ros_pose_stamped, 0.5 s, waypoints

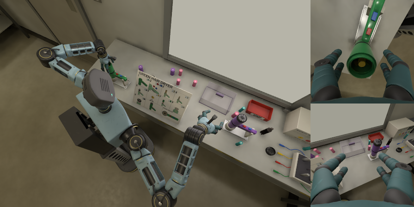R 459 -394 1171, 82 0 -58, 1 -100 0, 74, tips 19 -45 131, 19 45 131, -19 45 131, -19 -45 131. L 258 434 983, 0 2 -100, -78 -63 -1, 95, tips 18 56 133, 19 -55 133, -19 -55 133, -19 55 133. Base. Camera 61 -414 1997, 25 33 -91, 77 -64 -2
right_pose: {position: {x: 0.4594, y: -0.3937, z: 1.1709}, orientation: {x: -0.888, y: -0.004, z: -0.461, w: 0.001}}
right_gripper: {position: 0.0739}
right_thumb: {thumb_x: 0.0186, thumb_y: -0.0452, thumb_z: 0.1314}
right_index: {index_x: 0.0186, index_y: 0.0449, index_z: 0.1311}
right_middle: {middle_x: -0.0186, middle_y: 0.0445, middle_z: 0.1311}
right_ring: {ring_x: -0.0186, ring_y: -0.0449, ring_z: 0.1310}
left_pose: {position: {x: 0.2576, y: 0.4342, z: 0.9831}, orientation: {x: -0.903, y: 0.429, z: 0.005, w: 0.010}}
left_gripper: {position: 0.0946}
left_thumb: {thumb_x: 0.0184, thumb_y: 0.0559, thumb_z: 0.1328}
left_index: {index_x: 0.0186, index_y: -0.0549, index_z: 0.1329}
left_middle: {middle_x: -0.0186, middle_y: -0.0547, middle_z: 0.1330}
left_ring: {ring_x: -0.0186, ring_y: 0.0550, ring_z: 0.1326}
base: {forward: 0.0000, left: 0.0000, turn_left: 0.000}

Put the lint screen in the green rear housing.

right_pose: {position: {x: 0.4596, y: -0.3937, z: 1.1708}, orientation: {x: -0.888, y: -0.004, z: -0.460, w: 0.001}}
right_gripper: {position: 0.0743}
right_thumb: {thumb_x: 0.0186, thumb_y: -0.0454, thumb_z: 0.1314}
right_index: {index_x: 0.0186, index_y: 0.0452, index_z: 0.1311}
right_middle: {middle_x: -0.0186, middle_y: 0.0448, middle_z: 0.1311}
right_ring: {ring_x: -0.0186, ring_y: -0.0454, ring_z: 0.1309}
left_pose: {position: {x: 0.2579, y: 0.4343, z: 0.9830}, orientation: {x: -0.903, y: 0.429, z: 0.005, w: 0.010}}
left_gripper: {position: 0.1117}
left_thumb: {thumb_x: 0.0184, thumb_y: 0.0663, thumb_z: 0.1308}
left_index: {index_x: 0.0186, index_y: -0.0658, index_z: 0.1310}
left_middle: {middle_x: -0.0186, middle_y: -0.0658, middle_z: 0.1311}
left_ring: {ring_x: -0.0186, ring_y: 0.0656, ring_z: 0.1307}
